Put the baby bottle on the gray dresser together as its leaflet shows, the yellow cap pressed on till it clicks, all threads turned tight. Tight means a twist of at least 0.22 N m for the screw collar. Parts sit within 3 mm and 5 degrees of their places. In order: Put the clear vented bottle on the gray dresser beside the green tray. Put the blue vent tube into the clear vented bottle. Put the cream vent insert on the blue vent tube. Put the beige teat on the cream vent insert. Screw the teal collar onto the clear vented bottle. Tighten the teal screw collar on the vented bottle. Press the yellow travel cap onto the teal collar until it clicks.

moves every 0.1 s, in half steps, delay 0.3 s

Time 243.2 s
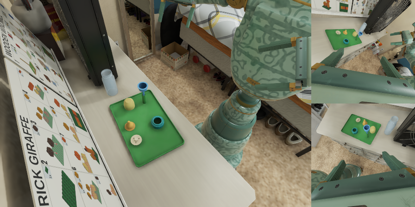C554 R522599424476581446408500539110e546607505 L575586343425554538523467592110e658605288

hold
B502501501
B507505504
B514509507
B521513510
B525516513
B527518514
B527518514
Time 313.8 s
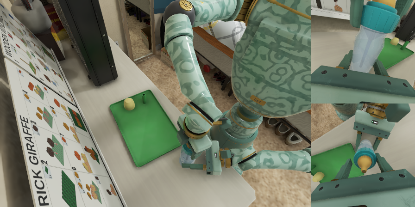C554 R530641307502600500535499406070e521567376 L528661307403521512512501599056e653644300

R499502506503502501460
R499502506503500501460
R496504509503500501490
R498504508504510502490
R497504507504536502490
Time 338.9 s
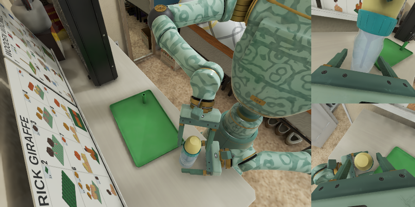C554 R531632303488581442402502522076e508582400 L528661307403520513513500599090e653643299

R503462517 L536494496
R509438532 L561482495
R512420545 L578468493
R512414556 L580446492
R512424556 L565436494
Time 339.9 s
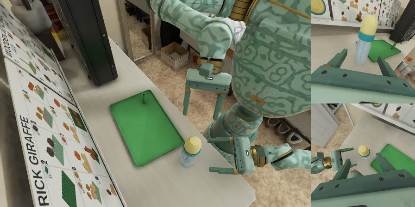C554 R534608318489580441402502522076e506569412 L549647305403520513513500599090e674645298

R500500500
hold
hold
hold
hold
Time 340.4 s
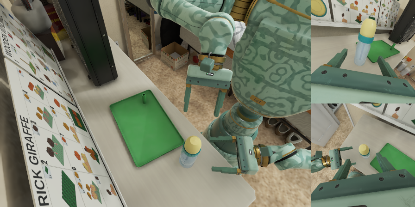C554 R535607319489581442402502522076e507567413 L550646304403520513513500599090e675645297

hold
hold
hold
hold
hold
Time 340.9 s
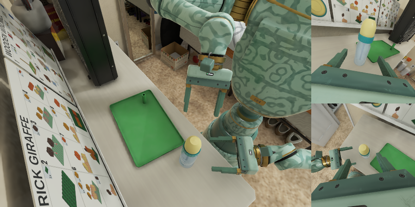C554 R535607319489581442402502522076e507567413 L550646304403520513513500599090e675645297

done
